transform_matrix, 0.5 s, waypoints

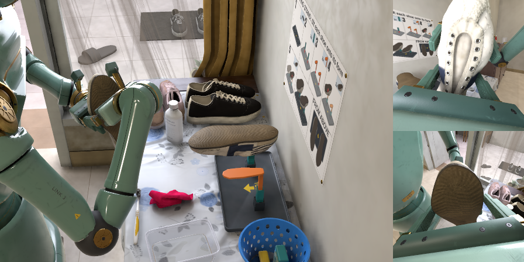R 402 -8 310, -31 78 -54, 83 50 24, 110. L 414 2 259, 48 -87 12, -83 -49 -26, 78. Base. Camera 354 -1014 1028, 21 75 -63, 96 -27 0
right matrix: -0.458 0.831 -0.314 0.402 0.371 0.500 0.782 -0.008 0.808 0.242 -0.538 0.310; gripper: 0.110
left matrix: -0.285 -0.830 0.480 0.414 -0.027 -0.494 -0.869 0.002 0.958 -0.261 0.118 0.259; gripper: 0.078
base: 0.000 0.000 0.000

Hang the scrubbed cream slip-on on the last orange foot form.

right matrix: -0.460 0.831 -0.312 0.401 0.379 0.502 0.777 -0.009 0.803 0.240 -0.546 0.310; gripper: 0.085
left matrix: -0.282 -0.831 0.480 0.414 -0.031 -0.492 -0.870 0.002 0.959 -0.260 0.113 0.259; gripper: 0.068
